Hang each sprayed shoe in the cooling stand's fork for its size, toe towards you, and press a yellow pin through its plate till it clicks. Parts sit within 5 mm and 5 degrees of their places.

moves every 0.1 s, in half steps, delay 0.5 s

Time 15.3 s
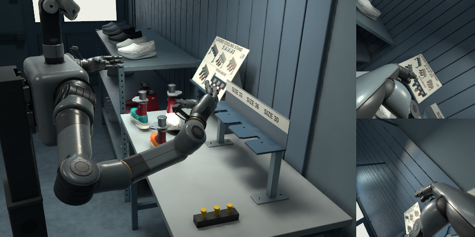C523 R514597535464496593586461532096t517487622i529606624m506607625r482607621e443614427 L420606686593494463462491408096t517513622i529394624m506393625r482393621e343656608

hold
B501500495
B505500481
B510500462
R505502497 L508500501 B515499447
L511500499 B517499438
B518499437
B517499441
B514499450
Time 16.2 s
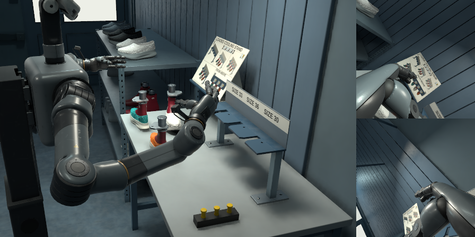C523 R515597531467496594587461529096t517487622i529606624m506607625r482607621e442614427 L426606686591494459459492409096t517513622i529394624m506393625r482393621e345656609

B510500463
B505500482
R497498503 L495500503
L493500502
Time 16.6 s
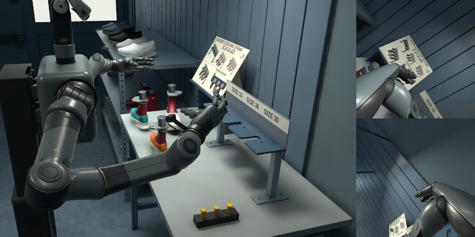C523 R520597510485496599591461512096t517487622i529606624m506607625r482607621e428614421 L462606679582494443443491418096t517513622i529394623m506393625r482393621e365656619

hold
hold
hold
hold
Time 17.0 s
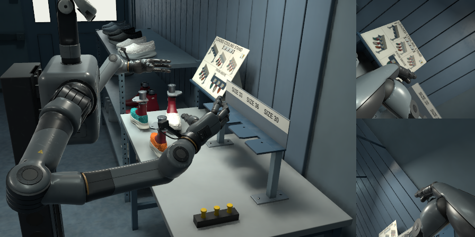C523 R520597499494496600592461504096t517487622i529606624m506607625r482607621e418614419 L478606673576494436435491424096t517513622i529394624m506393625r482393621e379656623

hold
hold
L499504496503506503500
L503508490508514507500t500498501i500502501m500503500r500503500
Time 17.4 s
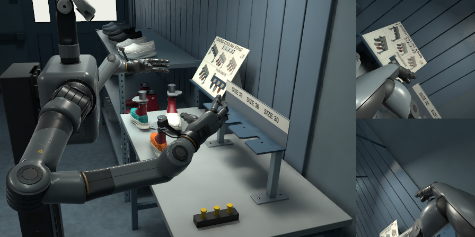C523 R519597500494496600592461504096t517487622i529606624m506607625r482607621e419614420 L476606673577494436436492424096t517513622i529394624m506393625r482393621e378656622

L506510487512522508500t500492502i499508501m500508500r501508500
L507512484515526511500t500489501i499511501m500512500r501512500
L506514481517530512500t500489501i499511500m500512500r501512500
L504514480520532511500t500488500i499511500m500512500r501512500
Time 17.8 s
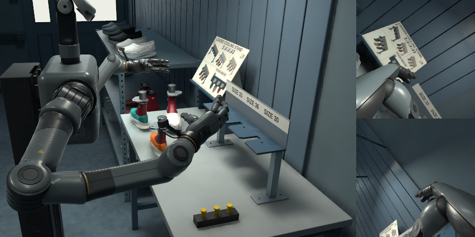C523 R519597500494496600592461504096t517487622i529606624m506607625r482607621e419614420 L476607673576494435435492424096t517513622i529394623m506393625r482393621e378656622

L507512479520532511500t500496500i500502500m500501500r501506500
L507512477520530509500t500484500i499509500m500505500r500505500
L507512477521530507500t500497500i500504500m500504500
L507512477521532507500t500491500i500505500m500504500
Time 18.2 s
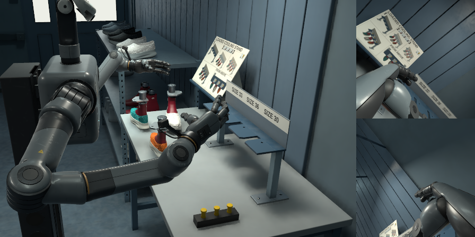C523 R520597500494496600592461504096t517487622i529606624m506607625r482607621e419614420 L478609669564506423424493436083t517503624i528404625m506403625r483403621e379653629

L507514479521532507500t500503500i500499500m500502500
L507514477522532505500
L507514477523530501500
L508514475521530500500
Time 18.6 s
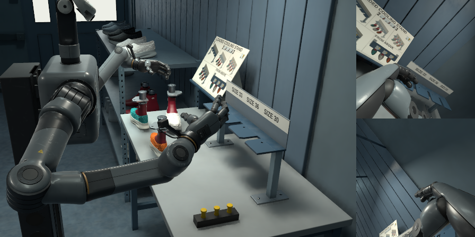C523 R519597500494496600592461504096t517487622i529606624m506607625r482607621e419614420 L478613664543522413411496455062t517491624i527414625m506410625r484412621e382649638

L508516475521532500500
L508516475521532499500
L506518477522532497500
L506518477520530496500
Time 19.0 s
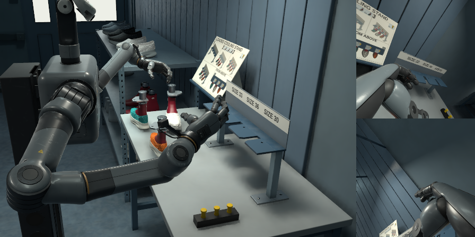C523 R519597500494496600592461504096t517487622i529606624m506607625r482607621e419614420 L479616659520538410403497478061t517491624i527414625m506414625r484413621e386644646

L506518475521530494500
L506518475521532492500e514478521
L506520475520532492500e505470525
L504522474518532491500e509478518
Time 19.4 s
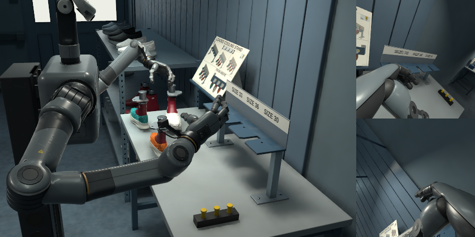C523 R519597500494496600592461504096t517487622i529606624m506607625r482607621e419614420 L480621653498553415400500502061t517492624i527414625m506414625r484413621e392641651

L504524474518530489500e513484513
L506526475518530489500e505476516
L504526474516530488500e508480515
L504528474515532486500e513494506
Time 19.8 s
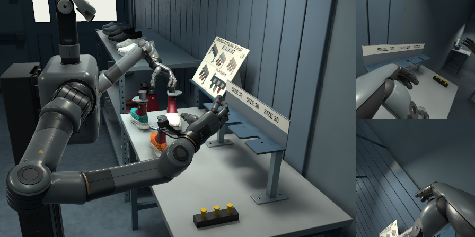C523 R519597500494496600592461504096t517487622i529606624m506607625r482607621e419614420 L481625648482566427404502526061t517492624i527414625m506414625r484413621e396637655

L504532474516532484500e513494504
L504534476516532484500e503482509
L501540477513530485500e504488508
L501542477511530485500e506502500
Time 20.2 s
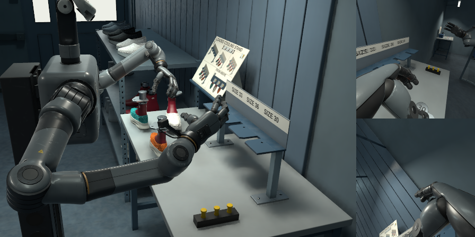C523 R519597500494496600592461504096t517487622i529606624m506607625r482607621e419614420 L482631643471577442413504549061t517492624i527414625m506414625r484413621e398632659

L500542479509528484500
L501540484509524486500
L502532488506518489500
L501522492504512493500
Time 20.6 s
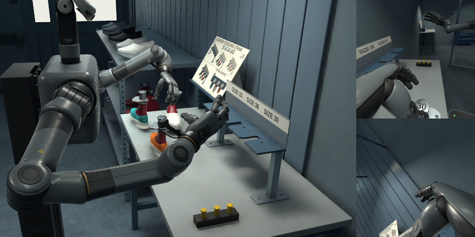C523 R520597500494496600592461504096t517487622i529606624m506607625r482607621e419614420 L483639638469586460428506570061t517492624i527414625m506414625r484413621e400629661

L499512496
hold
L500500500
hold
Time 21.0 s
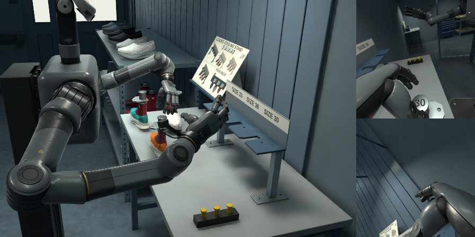C523 R519597500494496600592461504096t517487622i529606624m506607625r482607621e419614420 L483649634471591472444508583061t517492624i527414625m506414625r484413621e402631660

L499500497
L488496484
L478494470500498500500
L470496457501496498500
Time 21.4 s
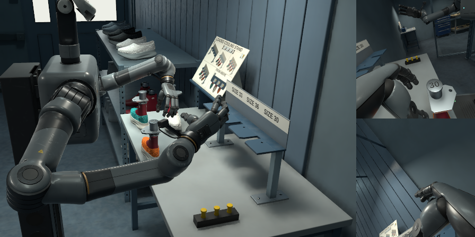C523 R519597500494496600592461504096t517487622i529606624m506607625r482607621e419614420 L483651634472592474448508585061t517492624i527414625m506414625r484413621e402632660

L466500449499496497500
L469502458
L480504472499498502500
L492504487
hold
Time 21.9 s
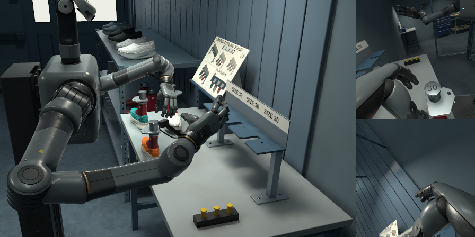C523 R520597500494496600592461504096t517487622i529606624m506607625r482607621e419614420 L481650630472593474447508584061t517492624i527414625m506414625r484413621e400632659

hold
hold
L499514497
L499530496501500498500t500499500i500503500m500503500r500503500
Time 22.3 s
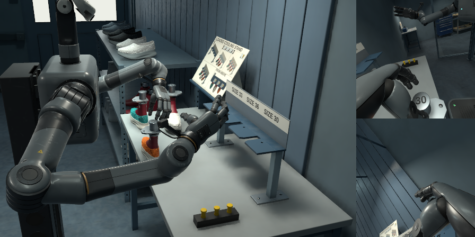C523 R519597500494496600592461504096t517487622i529606624m506607625r482607621e419614420 L475651621474593474445508583061t517492624i527414625m506414625r484413621e392634657

L499536497t500497500i500505500m500505500r500505500
L498536499m500505500
L500530500t500497500i500504500m500505500r500505500
L500524500t500497500i500503500m500503500
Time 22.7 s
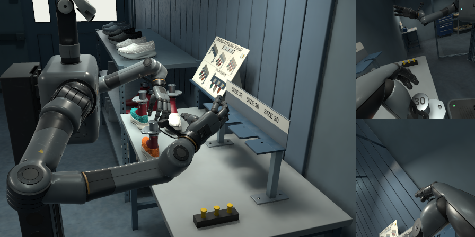C523 R520597500494496600592461504096t517487622i529606624m506607625r482607621e419614420 L475651621473593473445508583061t517492624i527414625m506414625r484413621e392634657

L500514500t500497500
Li500502500m500501500
Lt500489498i499507499m500504499
Lt500499500i500501500m500501500
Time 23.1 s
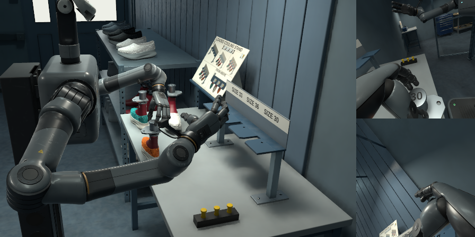C523 R519597500494496600592461504096t517487622i529606624m506607625r482607621e419614420 L474658620474593474445508583055t517490624i527418625m506418625r484418621e390636655

Lt500499500i500502500m500502500r500503500
Lt500497500i500504500m500504500r500505500
Lt500496500m500505500r500505500
L500498500t500496500i500505500m500505500r500505500
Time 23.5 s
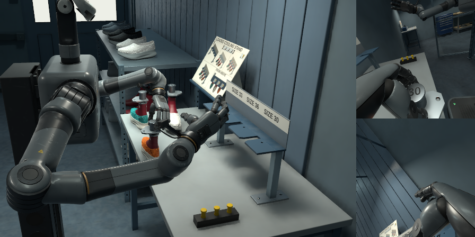C523 R519597500494496600592461504096t517487622i529606624m506607625r482607621e419614420 L474661620474593474445508583049t517487624i526421625m506421625r485421621e390636654

Lt500496500i500504500m500505500r500505500
Li500499500m500505500r500505500
Lt499500500i500501500m500500501r501506500
Lt501486497i499508498m500503499
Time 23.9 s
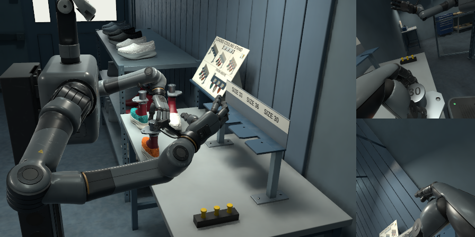C523 R519597500494496600592461504096t517487622i529606624m506607625r482607621e419614420 L474661620474593474445508583041t517483624i526425625m506424624r485423621e390636654

Lt502473492i499516496m500507497
Lt503473492i499516496m500508497
Lt503473492i499517496m500509497r500502500
Lt503471491i499518495m500510497
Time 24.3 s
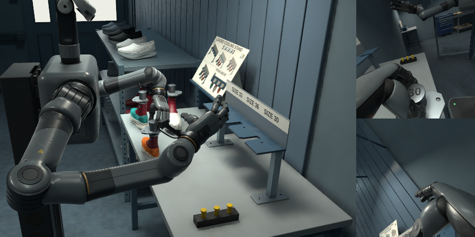C523 R519597500494496600592461504096t517487622i529606624m506607625r482607621e419614420 L475661620474593474445508583034t517479624i526429625m506429625r485430621e390636654

Li498519495
Lt504467488i498520494m500511496
L500500500498500499500t505463486i498522493m500512496
hold
Lt505464486
hold
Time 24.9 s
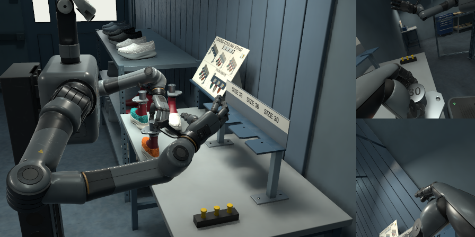C523 R519597500494496600592461504096t517487622i529606624m506607625r482607621e419614420 L474661620474593474445508583030t516477623i526430625m506430624r486436621e390636655

L500498500500500500500
L501486498502500501500
L501472498504500501500
L501462498506500502500
L500460500508500502500
L500462500508500502500t509463486
L501466498506500502500
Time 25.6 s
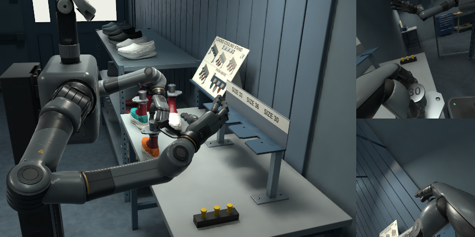C523 R519597500494496600592461504096t517487622i529606624m506607625r482607621e419614420 L474661621474593474445508583030t516476623i526430625m506430624r486436621e390636655

L500478500
L500490500
Lt509463485
hold
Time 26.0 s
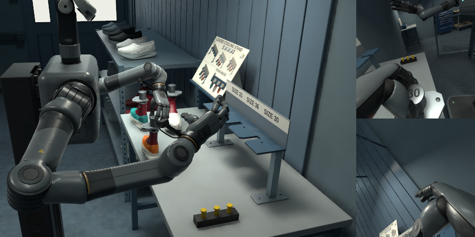C523 R520597500494496600592461504096t517487622i529606624m506607625r482607621e419614420 L474655621472593477445504583030t513477623i526431624m506430625r486436621e391634657

R498502499t500502501i500498501m500497500r500497500 L503494499
R500512500494502500500t500508502i499492501m500492500r501492500 L514492488504492501500
R501522503486506498500t500511501i499489501m500488500r501488500 L530490474504484499500
R501534503476510496500t500510501i499489500m500488500r501489500 L549486459504476499500t509463485
